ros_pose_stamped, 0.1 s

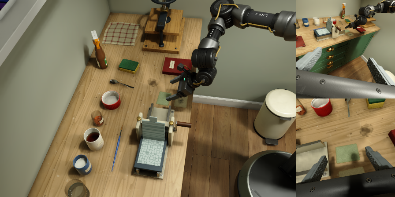R 461 -593 78, 47 -54 -69, -73 -68 3, 92. L 446 73 331, 8 -92 -39, -100 -7 -4, 110. Camera 924 24 1068, -28 -52 -81, -83 55 -7
right_pose: {position: {x: 0.4608, y: -0.5928, z: 0.0775}, orientation: {x: 0.845, y: -0.363, z: 0.353, w: 0.169}}
right_gripper: {position: 0.0920}
left_pose: {position: {x: 0.4461, y: 0.0726, z: 0.3308}, orientation: {x: 0.604, y: -0.575, z: 0.414, w: 0.365}}
left_gripper: {position: 0.1100}

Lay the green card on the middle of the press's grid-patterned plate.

right_pose: {position: {x: 0.4614, y: -0.5937, z: 0.0703}, orientation: {x: 0.841, y: -0.372, z: 0.349, w: 0.179}}
right_gripper: {position: 0.0890}
left_pose: {position: {x: 0.4449, y: 0.0729, z: 0.3313}, orientation: {x: 0.603, y: -0.575, z: 0.414, w: 0.365}}
